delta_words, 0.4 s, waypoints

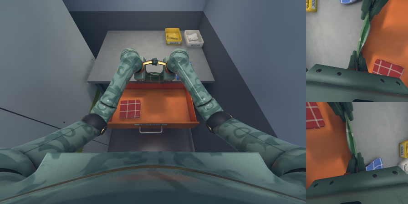R 61 447 451, -19 84 51, 0 -52 85, 5. L -45 445 451, 21 83 51, 0 52 -85, 5. Base. Head 0 60. Camera 1357, 0 87 50, 100 0 0

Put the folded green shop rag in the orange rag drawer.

R left 14 up 2 near 15 tipnear 10 close 1 L left 13 up 2 near 15 tipnear 10 open 2 B500500500 E499500
